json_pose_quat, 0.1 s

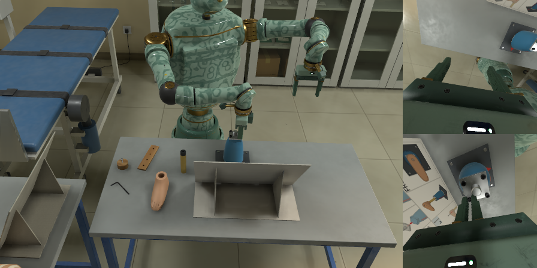R 515 -23 903, 1 0 -100, -85 53 0, 9. L 541 261 1063, 1 0 -100, -43 -90 0, 85. Base. Camera 1544 -666 1868, -71 32 -62, 40 92 1
{"right": {"position": [0.515, -0.023, 0.903], "rotation": [0.004, -0.487, 0.874, 0.000], "gripper": 0.009}, "left": {"position": [0.541, 0.261, 1.063], "rotation": [0.001, -0.976, 0.219, -0.003], "gripper": 0.085}, "base": [0.000, 0.000, 0.000]}

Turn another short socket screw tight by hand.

{"right": {"position": [0.515, -0.024, 0.905], "rotation": [0.003, -0.248, 0.969, 0.004], "gripper": 0.000}}
